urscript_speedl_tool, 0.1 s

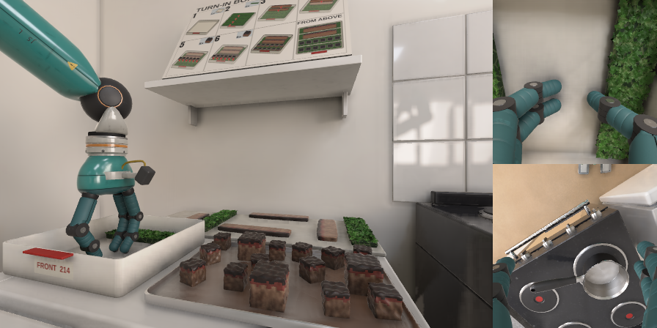R 351 -162 -34, 0 100 0, -69 0 72, 126, tips 0 -75 146, 12 74 147, -12 74 147. L -222 134 390, 0 100 0, -31 0 -95, 27, tips 0 22 145, 12 -22 147, -12 -23 147. Base. Head 46 0. Camera 1007, 0 0 100, 100 0 0

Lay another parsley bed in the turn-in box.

speedl(in_tool([0.000, 0.000, 0.000, 0.00, 0.00, 0.00]), a=5) # right
rq_move(0) # right
set_thumb([0.000, 0.000, 0.000]) # right
set_index([0.000, 0.000, 0.000]) # right
set_middle([0.000, 0.000, 0.000]) # right
speedl(in_tool([0.001, -0.001, -0.130, 0.00, 0.00, 0.00]), a=5) # left
rq_move(198) # left
set_thumb([0.000, 0.000, 0.000]) # left
set_index([0.000, 0.000, 0.000]) # left
set_middle([0.000, 0.000, 0.000]) # left
set_base([0.000, 0.000, 0.00])
set_head([0.00, 0.00])
